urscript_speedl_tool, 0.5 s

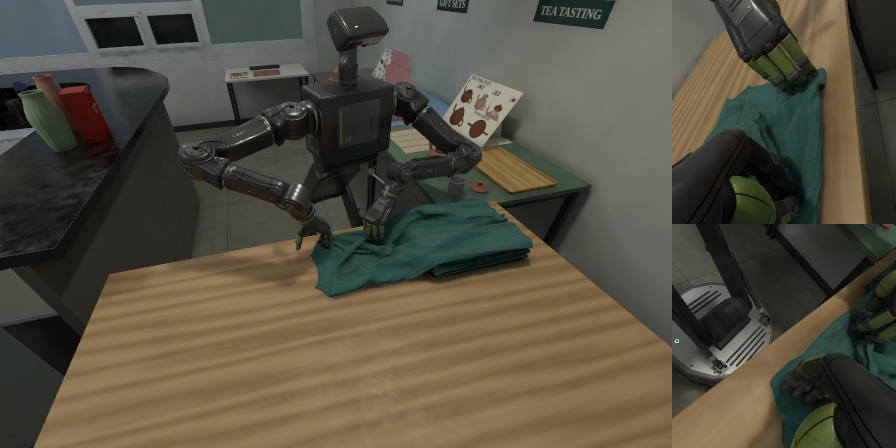R -101 658 720, -30 95 -7, 80 29 53, 70, tips 15 4 125, 21 89 125, 4 89 125, -12 90 122, -28 92 108. L 107 670 779, 0 100 -1, 69 0 72, 0, tips 15 -40 123, 21 -54 125, 4 -54 125, -12 -50 122, -28 -52 109. Base. Camera 1488, -2 63 78, 100 3 0

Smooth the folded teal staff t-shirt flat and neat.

speedl(in_tool([0.001, -0.010, -0.034, -0.03, 0.01, 0.03]), a=5) # right
rq_move(94) # right
set_thumb([0.000, 0.009, 0.000]) # right
set_index([-0.001, -0.008, 0.001]) # right
set_middle([0.000, -0.011, 0.000]) # right
set_ring([0.000, -0.015, -0.002]) # right
set_little([0.000, -0.013, 0.001]) # right
speedl(in_tool([-0.001, 0.000, 0.001, 0.00, 0.00, 0.00]), a=5) # left
rq_move(253) # left
set_thumb([0.000, 0.003, 0.002]) # left
set_index([0.000, 0.000, 0.000]) # left
set_middle([0.000, 0.000, 0.000]) # left
set_ring([0.000, 0.000, 0.000]) # left
set_little([0.000, 0.002, 0.000]) # left
set_base([0.000, 0.000, 0.000])
